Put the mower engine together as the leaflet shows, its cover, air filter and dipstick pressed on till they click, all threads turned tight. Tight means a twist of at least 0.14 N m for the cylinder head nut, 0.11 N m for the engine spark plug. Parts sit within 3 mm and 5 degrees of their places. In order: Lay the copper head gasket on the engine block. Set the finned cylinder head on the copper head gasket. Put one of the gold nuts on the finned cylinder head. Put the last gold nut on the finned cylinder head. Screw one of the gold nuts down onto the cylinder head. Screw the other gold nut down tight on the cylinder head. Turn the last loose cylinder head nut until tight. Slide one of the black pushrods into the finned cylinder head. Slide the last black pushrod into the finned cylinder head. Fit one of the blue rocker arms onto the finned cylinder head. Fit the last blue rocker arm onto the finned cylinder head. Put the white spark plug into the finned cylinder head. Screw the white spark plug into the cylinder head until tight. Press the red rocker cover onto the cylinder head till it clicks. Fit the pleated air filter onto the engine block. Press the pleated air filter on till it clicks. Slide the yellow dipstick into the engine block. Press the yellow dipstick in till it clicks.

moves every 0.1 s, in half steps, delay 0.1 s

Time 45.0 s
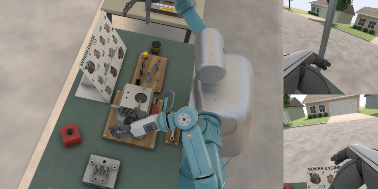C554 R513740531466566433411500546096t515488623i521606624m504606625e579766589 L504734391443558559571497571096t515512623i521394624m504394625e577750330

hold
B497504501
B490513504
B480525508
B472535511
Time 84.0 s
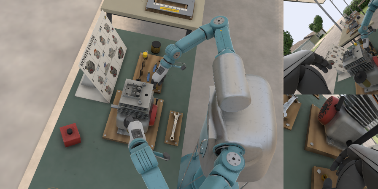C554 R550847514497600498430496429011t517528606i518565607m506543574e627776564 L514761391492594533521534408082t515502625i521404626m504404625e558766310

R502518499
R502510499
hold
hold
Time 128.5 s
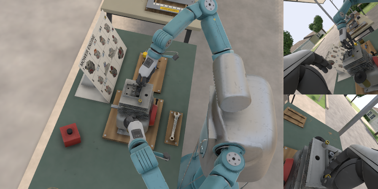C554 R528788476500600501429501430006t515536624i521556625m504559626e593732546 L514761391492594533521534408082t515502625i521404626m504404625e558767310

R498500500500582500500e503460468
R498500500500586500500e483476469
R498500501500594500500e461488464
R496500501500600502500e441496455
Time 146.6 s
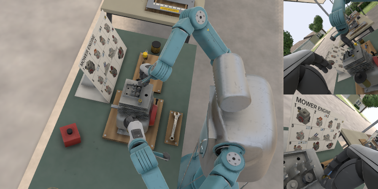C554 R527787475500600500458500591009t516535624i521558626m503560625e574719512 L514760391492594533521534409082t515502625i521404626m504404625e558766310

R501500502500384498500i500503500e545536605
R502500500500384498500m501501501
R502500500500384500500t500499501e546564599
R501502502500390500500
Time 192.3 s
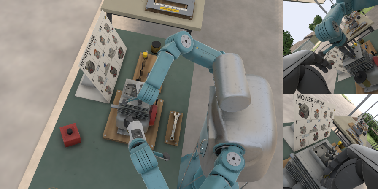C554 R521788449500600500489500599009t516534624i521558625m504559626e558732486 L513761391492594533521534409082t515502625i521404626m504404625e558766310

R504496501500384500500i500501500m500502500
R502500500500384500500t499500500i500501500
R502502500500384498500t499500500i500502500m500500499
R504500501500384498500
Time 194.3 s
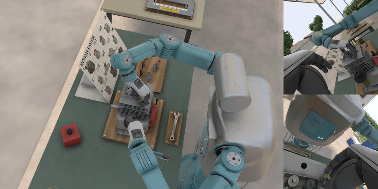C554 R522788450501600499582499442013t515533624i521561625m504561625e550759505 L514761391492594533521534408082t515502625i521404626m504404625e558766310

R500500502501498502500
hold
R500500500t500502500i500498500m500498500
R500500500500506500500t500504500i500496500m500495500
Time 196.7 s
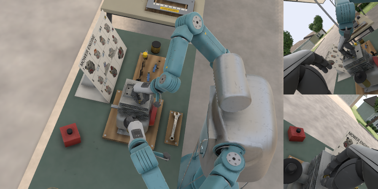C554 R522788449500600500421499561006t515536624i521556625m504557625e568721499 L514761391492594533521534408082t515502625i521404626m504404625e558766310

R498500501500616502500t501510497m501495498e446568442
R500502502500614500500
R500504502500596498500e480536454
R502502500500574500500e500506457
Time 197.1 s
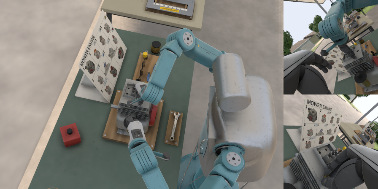C554 R521788449500600500496500600006t516536624i521556625m504558626e559731485 L513761391492594533521534408082t515502625i521404626m504404625e558767310

R502502500500542502500
R500502500
hold
hold
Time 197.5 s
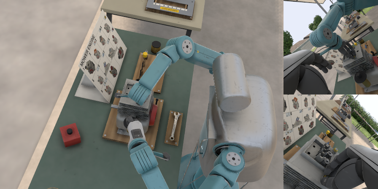C554 R521788450499600501531500595005t516537624i521556625m504558626e559732479 L513761391492594533521534408082t515502625i521404626m504404625e558767310

Rt500505498i500498499m500497498
Rt500501500i500499500m500499500
Rt500499500i500501500m500501500
Rt500498500i500501500m500502500
Rt500498500i500502500m500503500
Rt500497500i500503500m500503500
R500500500t500493500i500508500m500507500
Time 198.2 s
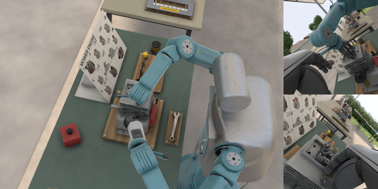C554 R521789449499600500530500595010t516534624i521559625m504561626e559732479 L513761391492594533521534408082t515502625i521404626m504404625e558767310

Rt499494500i500508500
Ri500506500m500504499
Ri500506501
R500494502e505492495
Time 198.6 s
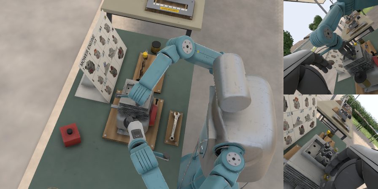C554 R521788449499600500530500595021t516528624i521563624m504567625e559732479 L514761391492594533521534409082t515502625i521404626m504404625e558766310

R500480502i500506501e512482491
R500476500500502500500i500505501e514482491
R500486500i500501500m500499500e508490494
Ri500498500
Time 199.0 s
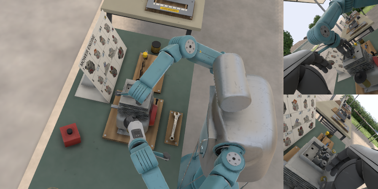C554 R521785449499600500531500595025t516528624i521569625m504567625e561730478 L514760391492594533521534408082t515502625i521404626m504404625e558766310

R500500500
hold
Rt499499501i500501501
Rt499491502i499510502m500492495
Rt499478502i497524502m501480479
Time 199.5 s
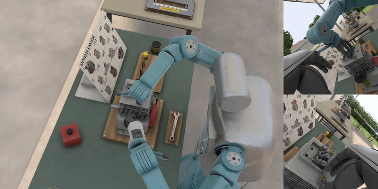C554 R521785449499600500531500595025t515527625i521568626m504566625e561729477 L514761391492594533521534408082t515502625i521404626m504404625e558766310

Rt500468499i495532498m502478461
Rt501469497i496527496m502488460
Rm501499474
Rm500500488
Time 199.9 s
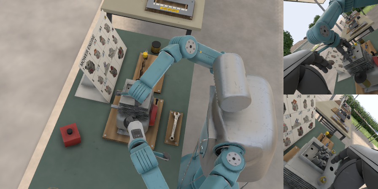C554 R521785449499600500531500595065t515493624i516602625m506543582e561729477 L514761391492594533521534408082t515502625i521404626m504404625e558766310

Rm500500495
hold
hold
hold
R500500500500498500500i500498501
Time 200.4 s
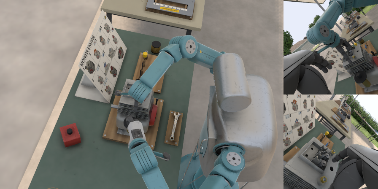C554 R521785449499600500531500595071t515488623i516605624m506544574e561729477 L514761391492594533521534408082t515502625i521404626m504404625e558766310

R500500500500488500500t500506501i499488501
R500500500500476500500t500511501i499483498e496502518
R500500500500464498500t500513501i500486496e491508529
R500500500500452498500t500511498i500490489e490508533
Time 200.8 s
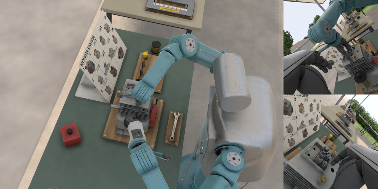C554 R521785449500600500518500598056t516496624i515590624m506544574e561729479 L514761391492594533521534408082t515502625i521404626m504404625e558766310

R500500500502444500500t500511492i501489485e492508541
R500500500501442502500t500513484i501489488
R500500500500440500500t500510485i501490494e517474533
R500500500500440500500t500510490i501491499e533454526
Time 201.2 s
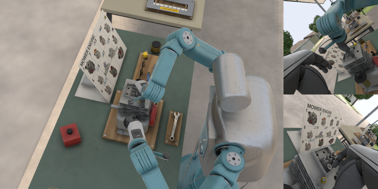C554 R521785449499600501477499597032t516513613i516576609m506544574e559730487 L513761391492594533521534408082t515502625i521404626m504404625e558766310

R500498500500440500500t501511496i501494500
R500500500500440500500t501510498i501494499e517484543
R500502500500440500500t501508499i500498499
R500502500500440500500t500498499i500497499m500500499e503508556
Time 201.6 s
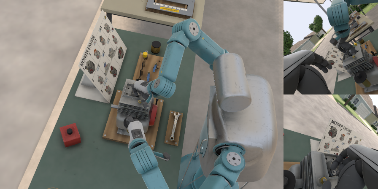C554 R521785449499600501436498577016t517524606i517567608m506544574e564724494 L513761391492594533521534408082t515502625i521404626m504404625e558766310

R500502500500440500500t500495500i500498500m500499500
R500504502500440500500t500501500m500500501
R500504502500440502500t500503500m500500501
R502504500500440502500t500504500
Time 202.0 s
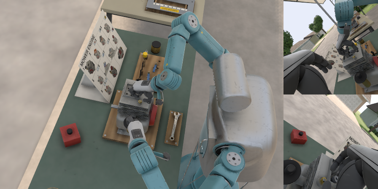C554 R521786449498600501408498540015t517524606i517565608m506543574e565726507 L513761391492594533521534409082t515502625i521404626m504404625e558766310

R500504500500440500500t501503500
R500504500500440500500t500501499i500497499m500500499e511524556
R500504500500438500500t500501500i500499500m500501500
R500504502500438500500i500499500m500501500
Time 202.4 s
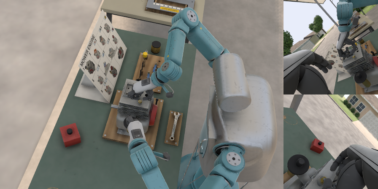C554 R521786449497600500400497495011t517527606i518564607m506543574e567731520 L513761391492594533521534409082t515502625i521404626m504404625e558766310

R500504502500440500500t500503499i500498499m500500499
R500504500500440500500t501500500i500499500m500499500
R500504500500440500500t501501500i500501500m500500501e506536536
R500504500500440502500t500500501m500500501
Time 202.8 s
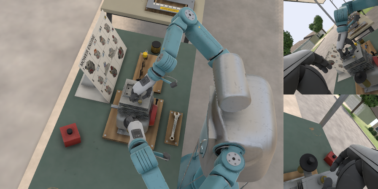C554 R521787449497600499413497452009t518529606i518563607m506543573e569739530 L514761391492594533521534409082t515502625i521404626m504404625e558766310

R498504501500444502500
R498504501500448500500
R500502500500456500500
R500502500500464500500
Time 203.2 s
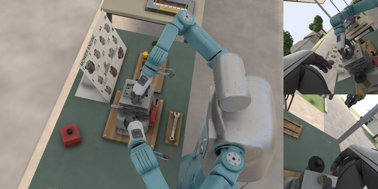C554 R521788449498600497439496421010t517529607i518565607m506544574e568747535 L513761391492594533521534408082t515502625i521404626m504404625e558766310

R500502500500472500500e496512501
R500502500500480500500
hold
R500500500500498500500
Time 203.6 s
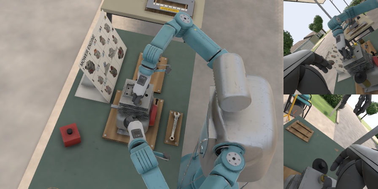C554 R521788449498600497454496411010t517529607i518565607m506544574e567751535 L514760391492594533521534408082t515502625i521404626m504404625e558766310

R500500500
hold
R500502500
R500512502
R500520502
R500518500500502500500
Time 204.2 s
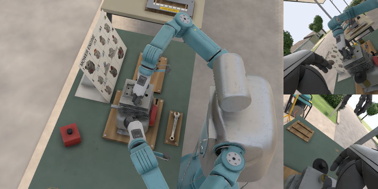C554 R521789449498600497455496411010t517529607i518565607m506544574e567751535 L514761391492594533521534408082t515502625i521404626m504404625e558766310

R500514500
hold
hold
hold
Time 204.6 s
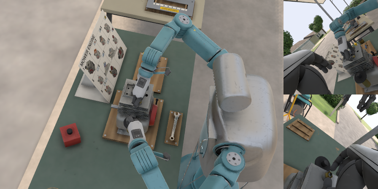C554 R521792450498600497454496411010t517529607i518565607m506544574e567753536 L514761391492594533521534408082t515502625i521404626m504404625e558766310

Rt500505500i500495501
hold
R500500500500502500500i500495500
Rt500502500i501494500
R500500500500504500500t500497500i501494500
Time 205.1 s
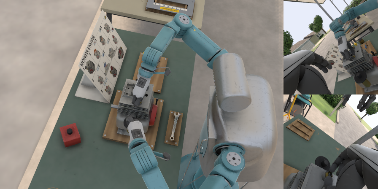C554 R521792450498600497453496412004t517533607i518560608m506543574e567753536 L514761391492594533521534408082t515502625i521404626m504404625e558766310

R500500500500510500500t500498499i500499499
R500502500500520500500t501506496i501494495m500500499
R501500502500532500500t502514493i503488491m500500497
R501500502500548500500t503518490i504483488
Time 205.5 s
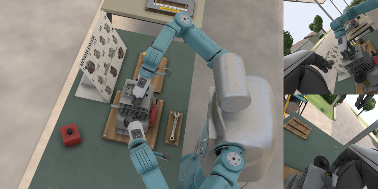C554 R521792449498600497446496416003t517533606i518557608m506543574e567751536 L513761391492594533521534408082t515502625i521404626m504404625e558766310

R501500502500560500500m500500497e511456490
R502500500500564500500t502518490i504481488m500500497
R502500500500562500500m500500497
R502500500500552500500i504481487m500500497
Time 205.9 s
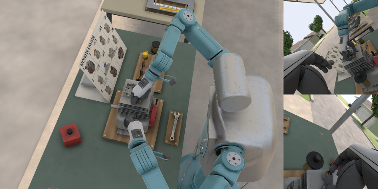C554 R521792450497600498417496444001t518534606i518558608m506544570e569743533 L514761391492594533521534408082t515502625i521404626m504404625e558766310

R502500500500536500500t502518489m500500497
R500500500500520500500
Rm500500497
hold
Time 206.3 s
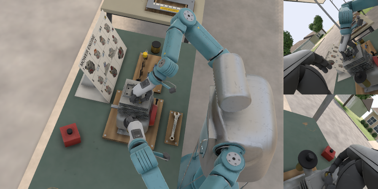C554 R521792450496600499405496470001t518534606i519557608m506544566e568739529 L513761391492594533521534408082t515502625i521404626m504404625e558766310

hold
R500500498500516500500m500501498
R502500499500534500500e495476470
R502502499500554500500
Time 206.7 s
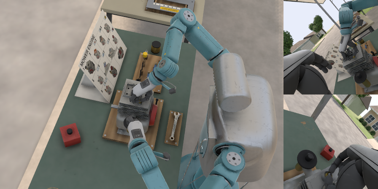C554 R521792450496600499403496475001t518534606i519557608m506544564e567738527 L514761391492594533521534408082t515502625i521404626m504404625e558766310

R502502499500566500500
R502500499500558500500
R500500498500542500500
R500500498500522500500
